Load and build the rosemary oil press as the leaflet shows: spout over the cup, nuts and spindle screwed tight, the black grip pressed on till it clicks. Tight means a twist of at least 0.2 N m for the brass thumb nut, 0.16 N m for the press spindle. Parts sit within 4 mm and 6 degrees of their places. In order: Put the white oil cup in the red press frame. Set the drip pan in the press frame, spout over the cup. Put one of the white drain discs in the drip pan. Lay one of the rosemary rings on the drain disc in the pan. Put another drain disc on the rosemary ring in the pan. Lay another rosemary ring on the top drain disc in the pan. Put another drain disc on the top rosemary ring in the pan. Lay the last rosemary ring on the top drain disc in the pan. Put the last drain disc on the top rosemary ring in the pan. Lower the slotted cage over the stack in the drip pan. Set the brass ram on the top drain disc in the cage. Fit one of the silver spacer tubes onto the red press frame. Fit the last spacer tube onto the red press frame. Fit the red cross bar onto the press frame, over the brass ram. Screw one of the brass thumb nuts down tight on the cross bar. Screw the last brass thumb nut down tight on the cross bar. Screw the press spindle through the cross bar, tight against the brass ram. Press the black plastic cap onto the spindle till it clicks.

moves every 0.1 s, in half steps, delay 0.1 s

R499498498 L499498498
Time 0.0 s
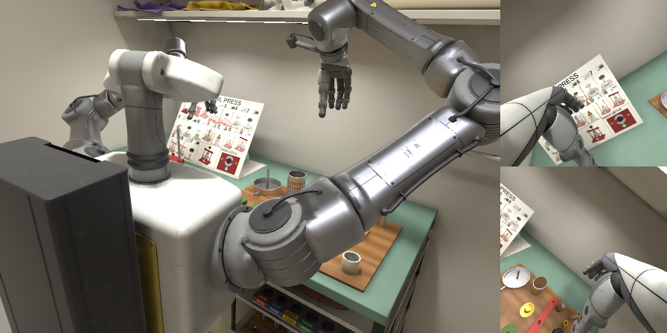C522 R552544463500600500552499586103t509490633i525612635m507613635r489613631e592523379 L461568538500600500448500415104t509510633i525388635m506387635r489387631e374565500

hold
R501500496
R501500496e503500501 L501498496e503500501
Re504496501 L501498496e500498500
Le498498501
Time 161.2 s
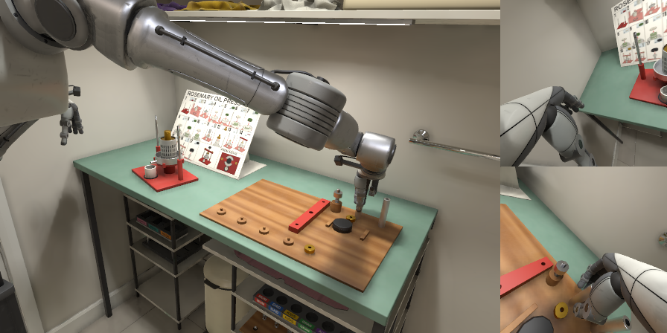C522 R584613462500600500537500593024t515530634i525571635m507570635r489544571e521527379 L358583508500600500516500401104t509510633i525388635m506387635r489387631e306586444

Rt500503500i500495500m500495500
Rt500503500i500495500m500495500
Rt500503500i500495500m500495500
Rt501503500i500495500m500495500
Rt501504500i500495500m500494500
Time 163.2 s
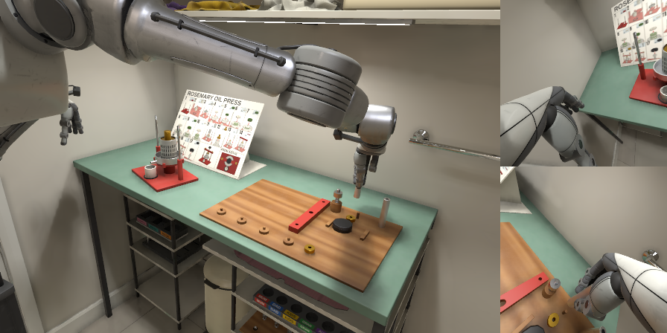C522 R580594464501600500534500594008t516536634i526559635m507561636r489545561e524516372 L358582508500600500516500401104t509510633i525388635m506387635r489387631e306586444

R404470549500482503500t501516495r500501499
R401476550500482503500t501516495
R401478550501482501500t500516495
R400478551501482501500t500516495
R400476551500482503500t500516495
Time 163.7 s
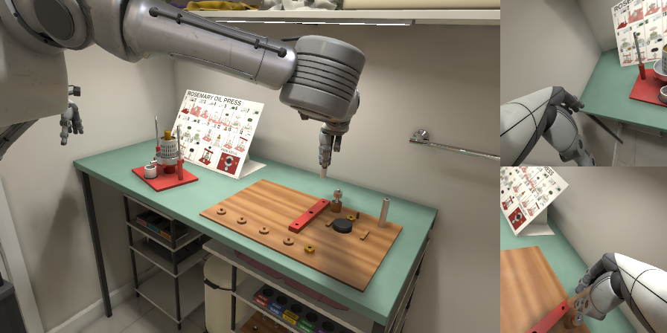C522 R553585479501600500518500598007t516536634i525559635m506561636r489546560e524515372 L358583508500600500516500401104t509510633i525388635m506387635r489387631e306586444

R402476551499482501500t500516495e504510531
R401476552500482500500t500516495e504510534
R401478550501482501500t500516495e501518537
R401476550501482501500t500516494
R402478548500482500500t499516494
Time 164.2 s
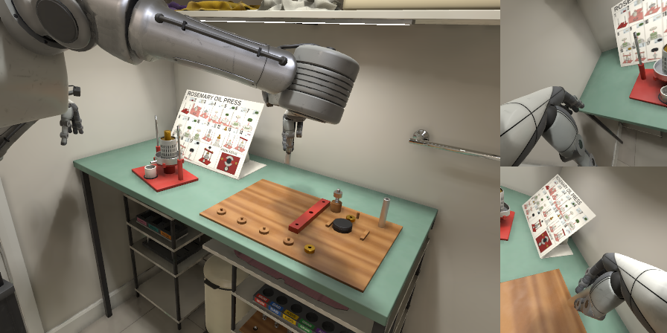C522 R530580491501600500503500600007t516536634i525559635m506561636r489546560e525518379 L358583508500600500516500401104t509510633i525388635m506387635r489387631e306587444

R401476550500482500500t499514496i499494498
R402476551500482503500t499515495i499492497
R401476550500482503500t499513496i499494498m500492496
R401476550500482500500t498511497i499495498
R401478550500484500500t498510497m500493497
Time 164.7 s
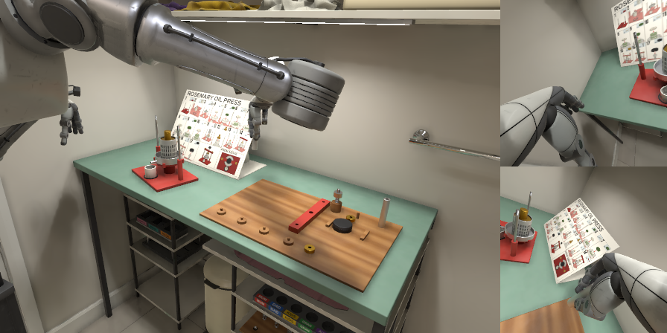C522 R502574506500600500485500599007t516536634i526559635m506561636r489546560e523525397 L358583508500600500516500401104t509510633i525388635m506387635r489387631e306587444

R401476550501484501500t498511497
R402476548501482501500t498511497
R402476548500482500500t498511497
R401478550500482500500t498511497
R402478551500482500500t498511497
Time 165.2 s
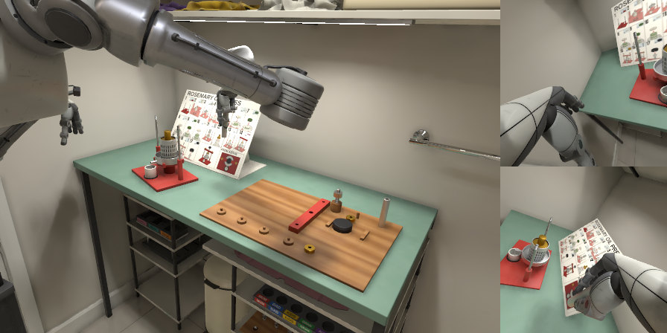C522 R479569518500600500471500596008t516535634i526559635m506561636r489546560e519529413 L358583508500600500516500401104t509510633i525388635m506387635r489387631e306587444

R404476549501482501500t498511497
R402476548501482501500t498511497
R402476548501484499500t498513495
R402476548501484499500t498512497i499496499
R402476548501482501500t498513496i499495498
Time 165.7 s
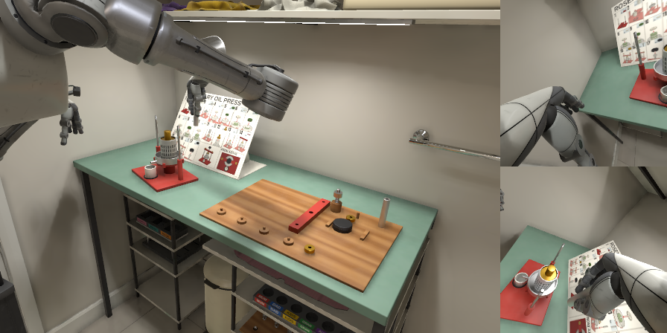C522 R451563533501600500455500589008t516536634i526559635m506561636r489546560e507530440 L358583508500600500516500401104t509510633i525388635m506387635r489387631e306587444

R402478548501482501500t498514496i498494498m500491496
R404478547501484501500t498516494i498493497m500491495
R409482544501484501500t498516494
R418484541503486500500t498516494
R432490535501488499500t498516495
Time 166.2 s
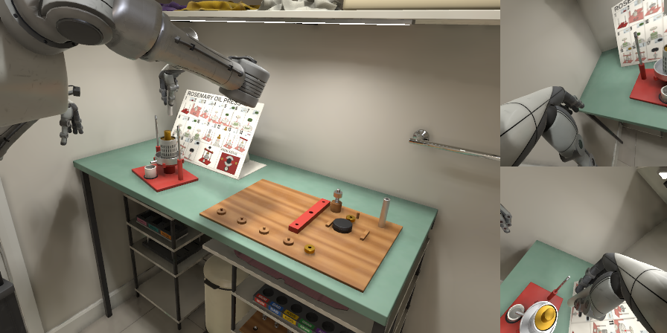C522 R426559546500600500441500581007t516536634i525559635m507561636r489546560e492527460 L357583508500600500516500401104t509510633i525388635m506387635r489387631e306587444

R446496526500490500500t498516495
R464504515501494501500t497516495
R480510506501496501500t497516495
R493510502t497511497i499496499m500494498
R499506499t497511497
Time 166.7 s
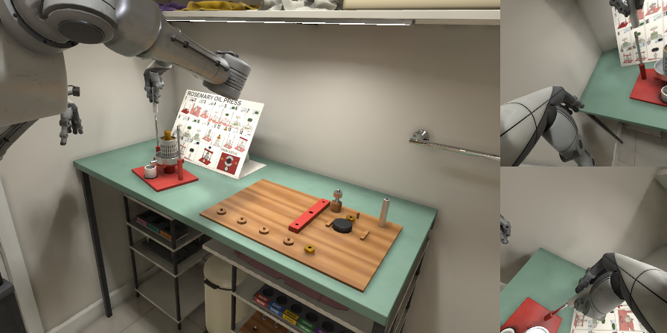C522 R415560552500600500436500577008t516536634i525559635m507561635r489546560e485526466 L357583508500600500516500401104t509510633i525388635m506387635r489387631e306587444

Rt496511496m500494497
R500502497t496511496i499495498m499493496
Rt496511497
Rt496511497
Rt496511497
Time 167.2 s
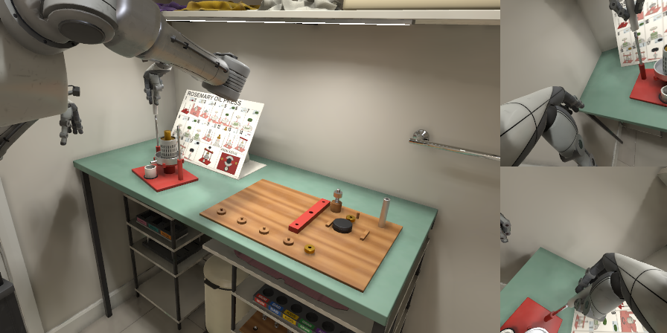C522 R415561552500600500436500577008t516535634i525559635m506561635r489546560e485527466 L357583508500600500516500401104t509510633i525388635m506387635r489387631e306587444

Rt496511497
Rt496511497m500494498
Rt496511497
R501498496t496511496
R503498494t496511496m500493497
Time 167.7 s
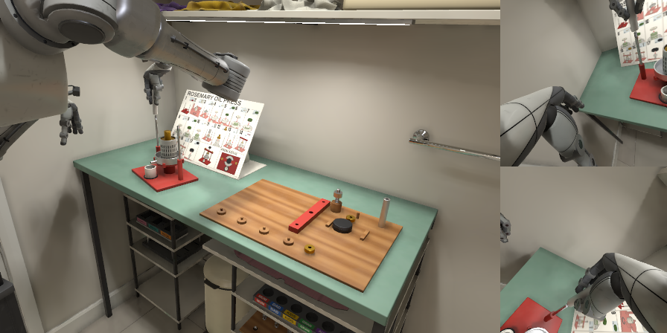C522 R415561552500600500436500577008t516535634i525559635m507561636r489546560e485527466 L357583508500600500516500401104t509510633i525388635m506387635r489387631e306587444

Rt496511497
Rt496511497
Rt496511497
Rt496511497
R500498500t496511497
R500500503t495511497
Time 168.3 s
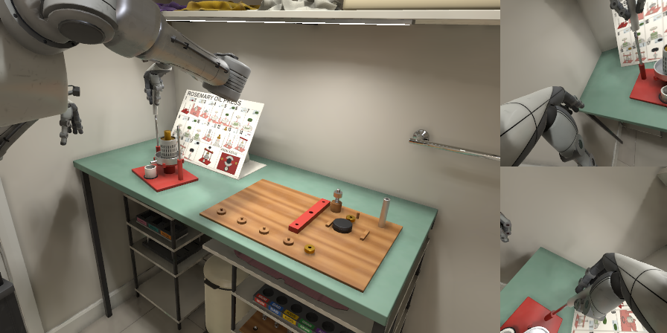C522 R415561552500600500436500577008t516535634i525559635m507561636r489546560e485527465 L357583508500600500516500401104t509510633i525388635m506387635r489387631e306587444

R500504503t495512496
R500506500t495512496
R500508497t495512496
R501508496501500499500t495511497
R501508496t495511497
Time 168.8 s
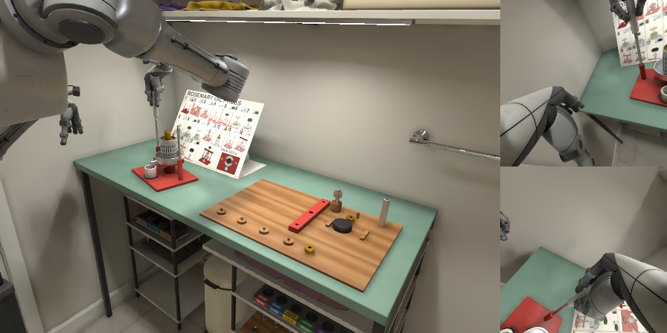C522 R415563553500600500436500577008t516536634i525559635m507561636r489546560e485528465 L357583508500600500516500401104t509510633i525388635m506387635r489387631e306587444

R500508497t495511497
R500508497t495512496i499496499
R500508497t495512496
R500508497t495511496
R500508497t495511496
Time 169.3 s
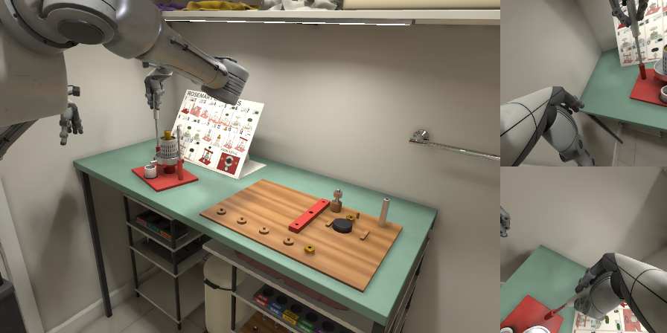C522 R415566553501600500436500577008t516536634i526560635m507561636r489546560e484529465 L357583508500600500516500401104t509510633i525388635m506387635r489387631e306587444

R500508497t495511496
R500510497t495511497
R501510496t495513496i499495498
R500498497t496515496i499494498m500492497
Rt496516495
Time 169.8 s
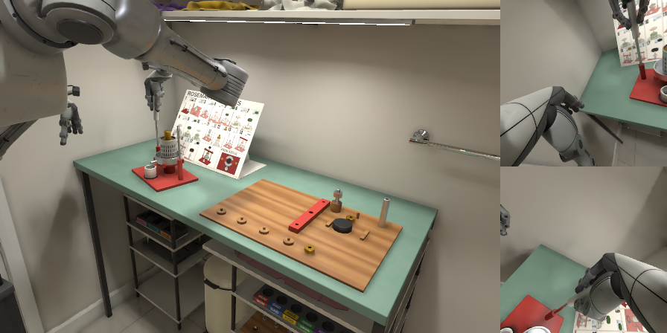C522 R415567552500600501436500577008t516535634i526559635m507560636r489546560e484530465 L357583508500600500516500401104t509510633i525388635m506387635r489387631e306587444

Rt496516495m499492496
Rt496515495
R501496496t496515495i498493497
Rt496515495
R501500499t495511496i498496498m500494497
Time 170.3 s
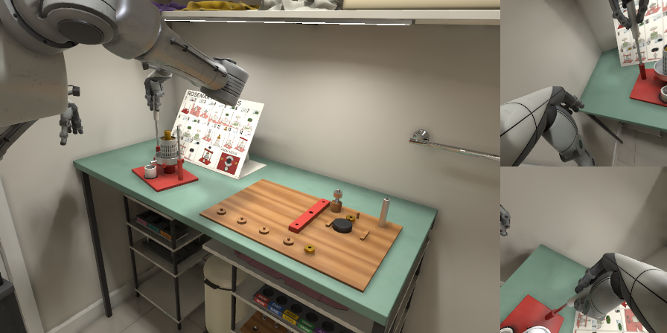C522 R415566552501600501436500577007t516536634i526559635m506560636r489546560e484530465 L357583508500600500516500401104t509510633i525388635m506387635r489387631e306587444

R500518497t495511496
R498538496t495511496
R498552493t495511496
R500556494t495511497
R501560496t495511497
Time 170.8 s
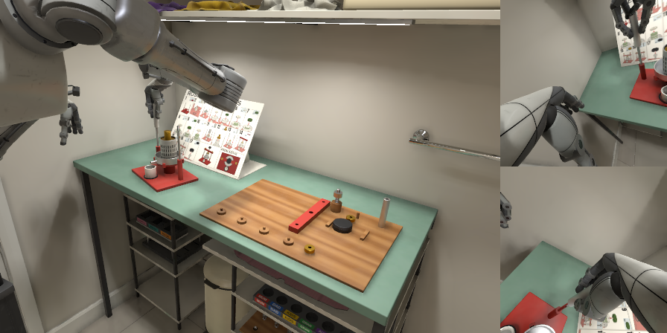C522 R415577552501600500436500577008t516536633i525560635m507561635r489546560e482535463 L357583508500600500516500401104t509510633i525388635m506387635r489387631e306587444

R500558497t495512496i499494498m500493497
R501554496t496514496i499493498m500492497
R500544497t496516495i499492497m500491496
R501534496t496516495
R500520497t496512496i499494498m499493497
